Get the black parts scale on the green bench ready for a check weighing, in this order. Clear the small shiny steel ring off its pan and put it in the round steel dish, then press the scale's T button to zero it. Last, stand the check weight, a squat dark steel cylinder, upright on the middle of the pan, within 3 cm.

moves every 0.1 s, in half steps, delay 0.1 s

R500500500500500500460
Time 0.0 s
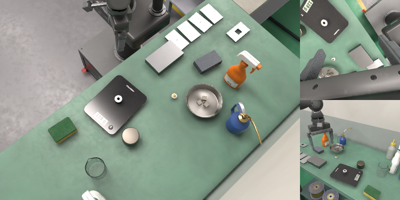C569 R482731396491599493468504595110e476671499

R500506497499496502460
R500514490496490505460
R501524483492482509500
R502534476489476514500
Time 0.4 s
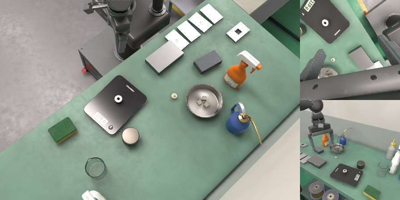C569 R482733395489599490463505593105e476671499

R503540474487472515462
R504542473486472514500
R503540471486472514500
R503540471486472514500
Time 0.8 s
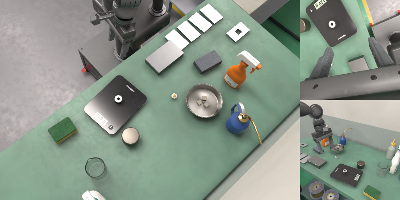C569 R483742389482596478445508583069e476671499

R503540471487470515500
R504540473487470515500
R506540471484472516500
R504540470484472516500
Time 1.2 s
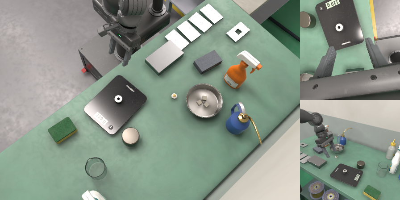C569 R484751383477591465427508568063e477672497

R504540470487472515500
R506540471487470515500
R504546470486470514500
R502552466486472514500
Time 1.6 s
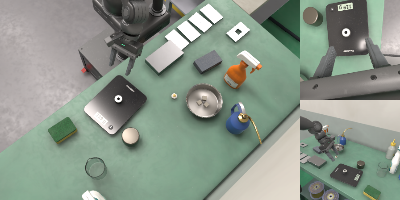C569 R485759376476584451414505550063e477672495

R499558457487474513500
R495564452490480510500
R492560460494486508500
R493544471
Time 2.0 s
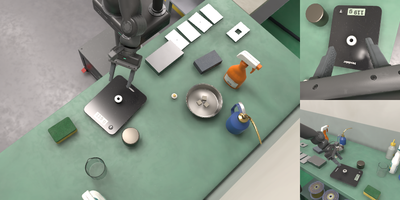C569 R484772367478577440406501535063e478673485

R493524484
R495508493
hold
hold
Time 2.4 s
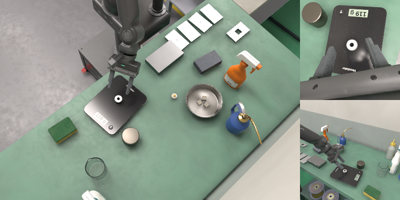C569 R483777364479577440406500533063e479674479

R500504500
R499522494
R499544489
R497560485
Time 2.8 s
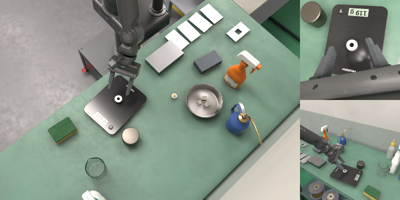C569 R483780363478577439406500533063e479674477

R497564482500500500460
R496554483498500499460
R496536489498500499460
R498518496500500500462
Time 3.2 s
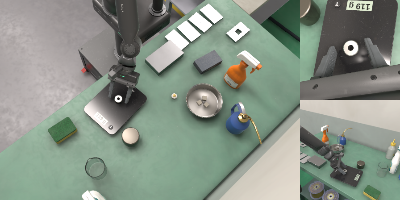C569 R483792360479577439406500533055e481677466

hold
hold
R500498500500500500485
hold
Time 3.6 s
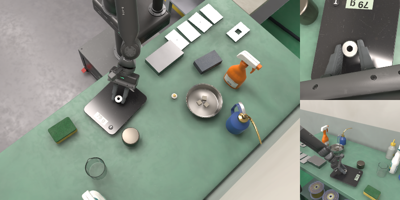C569 R482794359479577439406500533031e482678464

hold
hold
R500476500
R503450500
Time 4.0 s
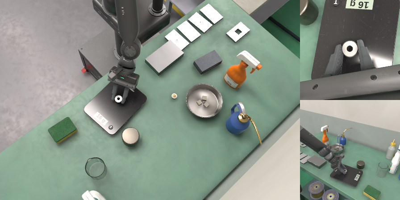C569 R482793359479577440406500533031e482678464

R518426500500498500500
R541418497500496500500
R569432495500492500500
R592460492500490500500
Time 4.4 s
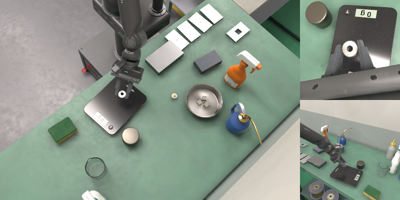C569 R488778359480577439405500531031e480675472

R604484490500490500500
R609494491500490500500
R609498491500490500500
R610500492498488499500
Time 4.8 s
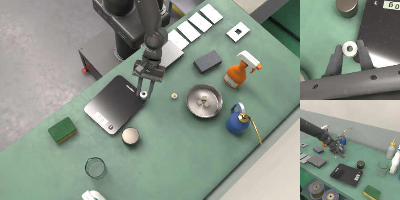C569 R510775358484577438403500524031e483676471

R609500491498488499500e536514472
R609500491500488500500
R610498492500488500500
R609500491500490500500
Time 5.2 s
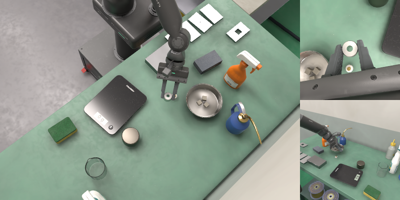C569 R534775356490577437401500516031e490679465

R610500492498490499500
R606504491498490499500
R599514493500490500500
R586528493500494500500
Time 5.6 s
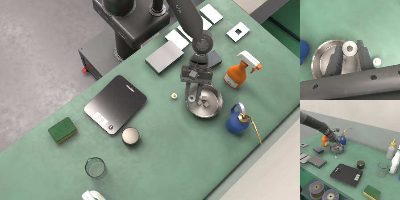C569 R556775354494577436400500509031e498684457

R561530496
R535526498498498499500
R514514499
hold
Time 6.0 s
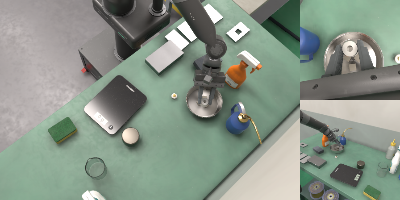C569 R568781354496576436400500506031e505689451

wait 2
R500498500
R501502498
R502518491
R500534484
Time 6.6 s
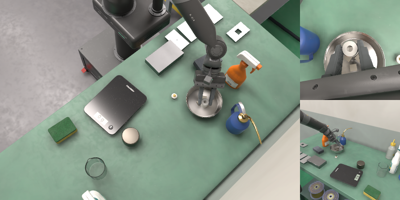C569 R568782353496576436400500506031e506689450

R500546487
R501548493
R501540498
R500528500500500500510
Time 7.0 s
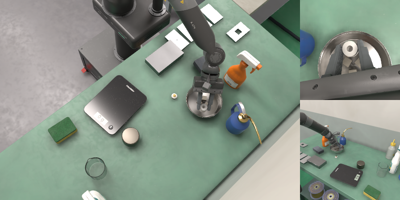C569 R568790351496576436400500506031e509693446

R499514502500500500509
hold
hold
hold
